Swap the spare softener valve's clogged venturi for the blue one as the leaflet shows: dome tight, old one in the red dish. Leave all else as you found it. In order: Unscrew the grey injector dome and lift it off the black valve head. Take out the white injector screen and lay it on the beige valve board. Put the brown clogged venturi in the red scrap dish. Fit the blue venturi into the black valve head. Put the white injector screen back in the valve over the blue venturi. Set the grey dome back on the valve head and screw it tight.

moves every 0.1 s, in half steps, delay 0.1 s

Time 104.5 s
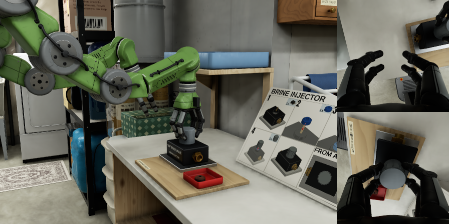C511 R515572521500600500576500564039t519472646i518528646m482527646r482472646e458523470 L480556557537592513521505402042t519529646i518471646m482471646r482529646e388525525

Rt500499500i500502500m500502500r500499500
Rt500498500i500502500m500502500r500498500
Rt499495500i500505500m500505500r500495500
Rt499495500m500506500
R498498498i500503500
Rm500502500
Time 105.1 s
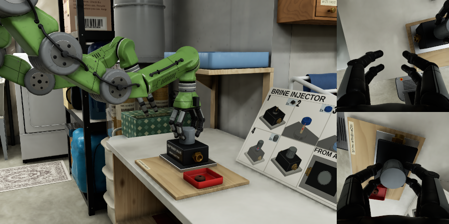C511 R515571521500600500576500564048t519468646i518532647m482532646r482468646e458523470 L480556557537592513521505402042t519529646i518471646m482471646r482529646e388525525

R498498498500478500500
R498498498500436500500
R498498498500404500500
R498498498502394498500
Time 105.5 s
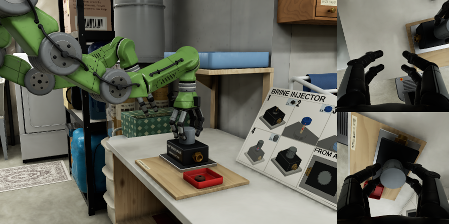C511 R515571521500600500563500578050t519466646i518533646m482534646r482467646e458523470 L480556557537592513521505402042t519529646i518471646m482471646r482529646e388525525

R498498498502394498500
R498498498500392500500
R500498498498392500500
R500498500500392500500
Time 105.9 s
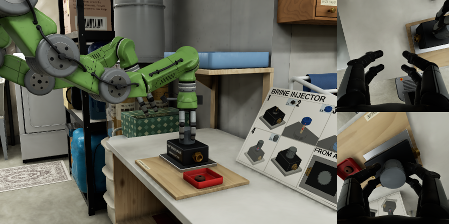C511 R515571521500600501492499600051t519466646i518533646m482534646r482467646e457523470 L480556557537592513521505402042t519529646i518471646m482471646r482529646e388525525

R498500500500392500500
R498498498500392498500
R496498498500392498500
R496498498500392500500
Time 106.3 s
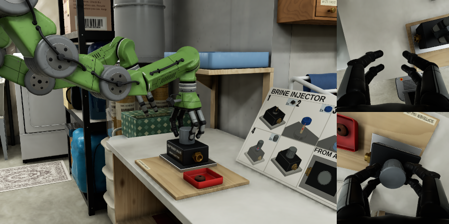C511 R515571521500600500424500566051t519466646i518533646m482534646r482467646e457521470 L480556557537592513521505402042t519529646i518471646m482471646r482529646e388525525

R498498498500392500500
R500500498500394500500
R498498498500394498500
R498498498502392498500
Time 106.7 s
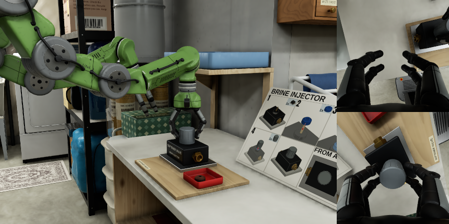C511 R515571521500600500400500495051t519466646i518533646m482534646r482467646e457519470 L480556557537592513521505402042t519529646i518471646m482471646r482529646e388525525

R498498498500392500500
R498498498500392500500
R498496500500392500500
R498498498500392498500
